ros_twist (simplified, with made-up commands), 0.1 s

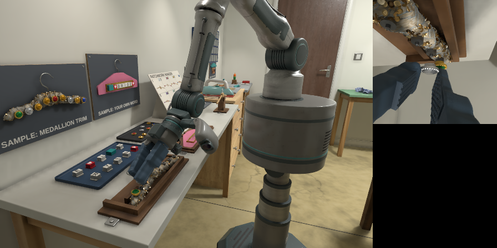R 128 682 70, -5 79 -62, -98 9 18, 19. Base. Camera -269 975 350, 62 -73 -29, -76 -65 0

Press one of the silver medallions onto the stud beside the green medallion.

twist: {linear: {x: 0.000, y: 0.000, z: 0.000}, angular: {x: 0.00, y: 0.00, z: 0.00}}
gripper: {position: 0.000}
cmd_vel: {linear: {x: 0.000, y: 0.000}, angular: {z: 0.00}}
